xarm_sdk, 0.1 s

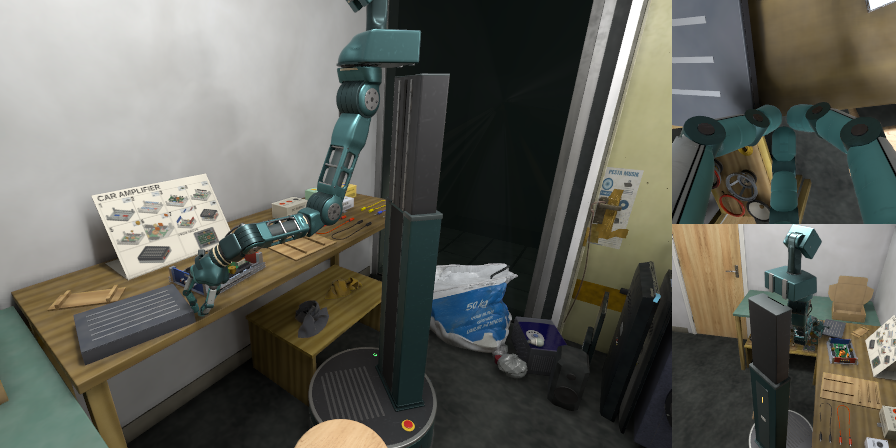R 573 202 872, 34 1 -94, -93 13 -33, 6, tips 0 -11 153, 10 6 153, -10 6 153. Base. Camera 389 1072 1422, -20 -91 -35, -98 22 0
arm.set_servo_cartesian([572.8, 202.3, 871.9, -160.4, 3.3, -97.0])
arm.set_gripper_position(34)
arm.move_thumb(0.0, -11.2, 152.8)
arm.move_index(10.0, 5.8, 152.8)
arm.move_middle(-9.6, 5.5, 152.6)
base.move(0.0, 0.0, 0.0)

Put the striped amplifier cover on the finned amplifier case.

arm.set_servo_cartesian([579.1, 214.9, 871.9, -160.4, 3.3, -99.0])
arm.set_gripper_position(39)
arm.move_thumb(0.0, -12.8, 154.0)
arm.move_index(10.1, 5.4, 152.8)
arm.move_middle(-9.7, 5.2, 152.6)
